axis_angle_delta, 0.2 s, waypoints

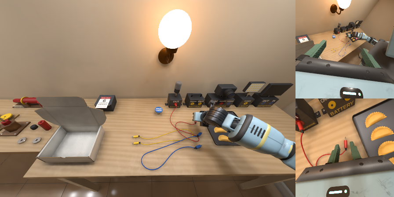R 553 -322 868, 56 -11 -82, -20 -98 0, 32. L 241 282 1351, 57 -72 -41, -72 -67 18, 110. Base. Head 0 41. Camera 166 0 1383, 75 0 -66, 0 -100 0

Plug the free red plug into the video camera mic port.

right position: 0.3 -0.1 -0.9; rotation: -0.01 -0.01 -1.00 5.8
left position: 0.0 0.0 0.0; rotation: -0.23 -0.97 -0.11 0.1
base: 0.0 0.0 0.0
